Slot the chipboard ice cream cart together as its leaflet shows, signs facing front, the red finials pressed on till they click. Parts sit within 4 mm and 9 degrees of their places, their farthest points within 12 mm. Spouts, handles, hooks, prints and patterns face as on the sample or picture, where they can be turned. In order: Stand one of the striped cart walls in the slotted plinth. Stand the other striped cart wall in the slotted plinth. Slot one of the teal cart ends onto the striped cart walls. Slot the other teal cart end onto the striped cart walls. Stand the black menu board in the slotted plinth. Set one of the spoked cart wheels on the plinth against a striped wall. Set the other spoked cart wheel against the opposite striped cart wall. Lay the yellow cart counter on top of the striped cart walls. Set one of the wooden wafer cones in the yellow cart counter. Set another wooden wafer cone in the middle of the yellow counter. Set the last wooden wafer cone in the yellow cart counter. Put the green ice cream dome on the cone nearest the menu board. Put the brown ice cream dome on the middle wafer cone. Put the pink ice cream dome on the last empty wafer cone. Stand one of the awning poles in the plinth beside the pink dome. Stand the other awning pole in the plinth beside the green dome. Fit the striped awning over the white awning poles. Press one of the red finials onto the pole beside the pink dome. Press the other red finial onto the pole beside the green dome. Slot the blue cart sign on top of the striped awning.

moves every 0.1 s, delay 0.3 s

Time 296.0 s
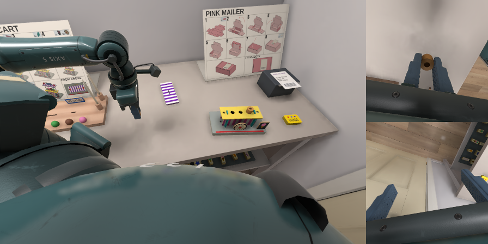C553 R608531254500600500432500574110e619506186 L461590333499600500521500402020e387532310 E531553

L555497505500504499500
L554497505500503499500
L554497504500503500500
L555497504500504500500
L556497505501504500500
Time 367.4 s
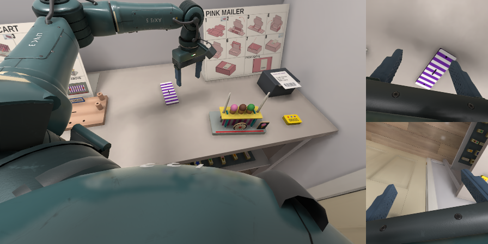C553 R608531254500600500432500574110e619506186 L500588374500600500416500445080e432527341 E531553

L477526512500510500500
L487529507500505500500
L495528503
L499518500
hold
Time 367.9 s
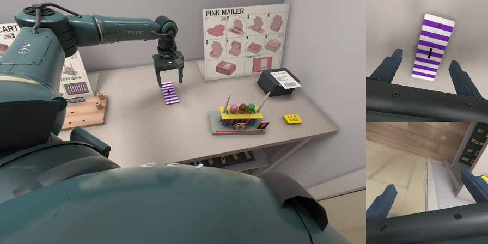C553 R608531254500600500432500574110e619506186 L481600384500600500404500471080e423531338 E531553

hold
hold
L499505502501500500489
L498511503501499501500
L499512502
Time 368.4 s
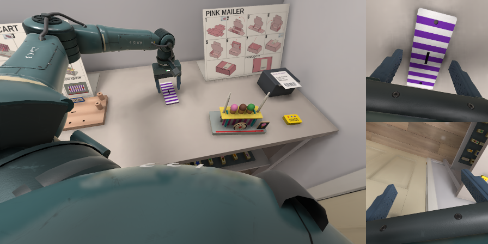C553 R608531254500600500432500574110e619506186 L480608384500600500404500472080e423534338 E531553

L500509500
L500505500
L500502500
hold
L500500500500500500483
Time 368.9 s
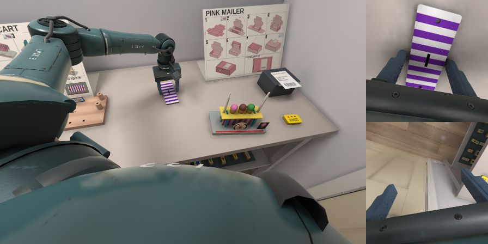C553 R608531254500600500432500574110e619505186 L479612385499600501404499471069e424536338 E531553

hold
hold
hold
L500498500
L500486500
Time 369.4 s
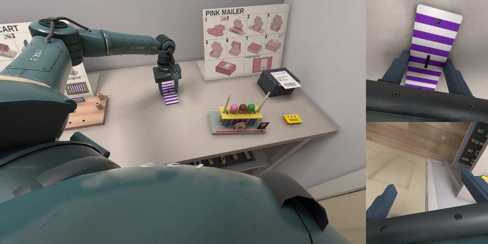C553 R608531254500600500432500574110e619506186 L479613385499600501404499472058e424536339 E531553

L501472500
L503460498
L507454496500499500500
L512462491500494500500
L518474487499488500500
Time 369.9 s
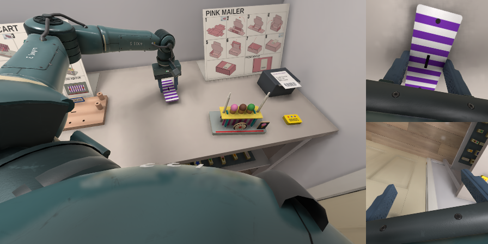C553 R608531254500600500432500574110e619505186 L480607385499600501404500472057e423534338 E531553

L526479484499484500500e513488504
L531479480500483500500
L533478478500482500500
L533478478500482500500
L533478478499482500500
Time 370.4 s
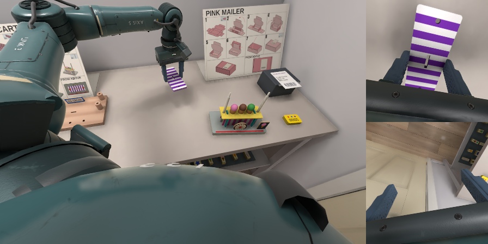C553 R608531254500600500432500574110e619506186 L488589380500600500410500457057e425527339 E531553

L534478478499482500500
L533479479500482500500
L533478479500482500500
L532478479500482500500
L533478479500482500500e528484499
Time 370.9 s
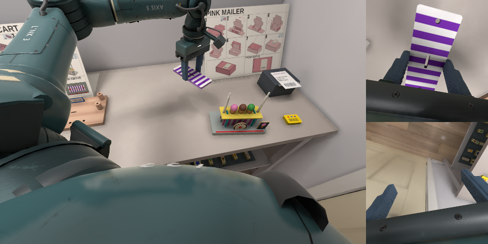C553 R608531254500600500432500574110e619506186 L506577368499600500429499429057e436521341 E531553

L533478479500482500500
L533479479500482500500
L533479479500482500500
L533478479500482500500
L534478478500481500500
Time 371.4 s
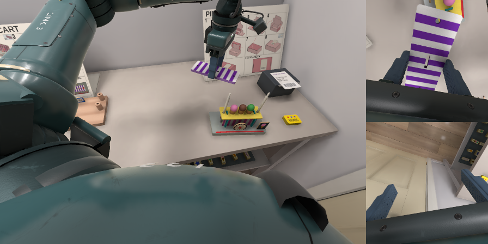C553 R608532254500600500432500574110e619506186 L525565356499600500457499410057e451514341 E531553

L533480479500482500500
L528489482501484500500
L522502486501487499500
L513524492500493499500
L506541496
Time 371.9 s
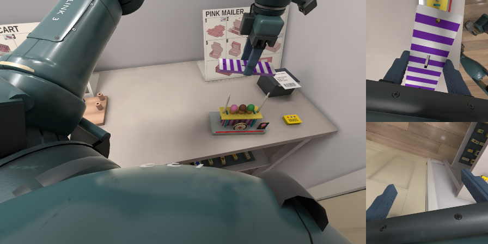C553 R608532254500600500432500574110e619506186 L543553344498600499490499400057e469508337 E531553

L501543498
L500532500e499511503
L500518500
hold
hold
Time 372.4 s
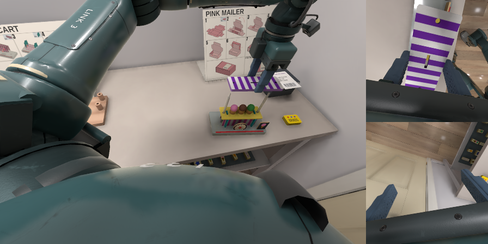C553 R608532254500600500432500574110e619506186 L549566340499600500502500400057e475513337 E531553

hold
hold
L500502500
L500504501500499500500
L499505501
L500505500
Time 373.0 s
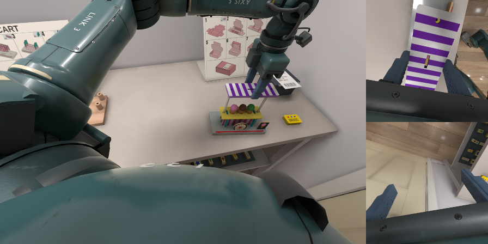C553 R608531254500600500432500574110e619506186 L550571340499600500502500400057e475514337 E531553

L500505500
L500505500
L500503500
hold
hold
